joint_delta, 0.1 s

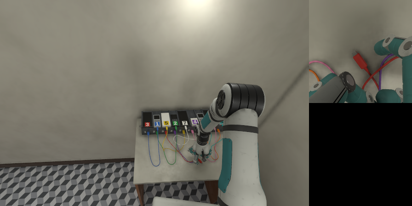R joints 2 47 113 -16 31 -23, 477 -51 35, -18 -13 -97, 80 56 -22, 39, tips 0 28 100, 41 -14 145, 16 22 108, -16 22 108, -41 -13 146. Torso joints 790. Base. Camera 25 196 922, 72 8 -69, 11 -99 0

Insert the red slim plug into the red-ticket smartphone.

R500500500500500500499t500500501i493503498m499501500r500500500l507502498
